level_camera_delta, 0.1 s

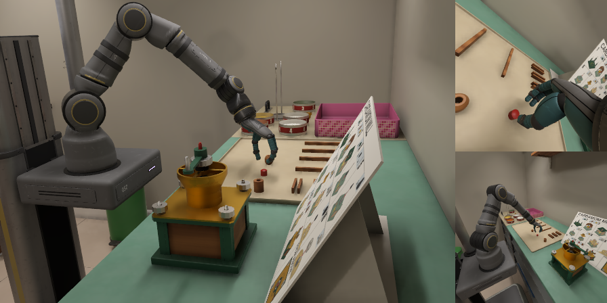R 83 344 1065, -1 100 0, 73 0 -68, 28, tips 13 20 105, 20 60 105, 5 60 106. Base. Camera 1203, -2 29 96, 100 6 0

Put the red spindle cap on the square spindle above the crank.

R500511501500500500501t500500500i500501500m500500499 B500500500
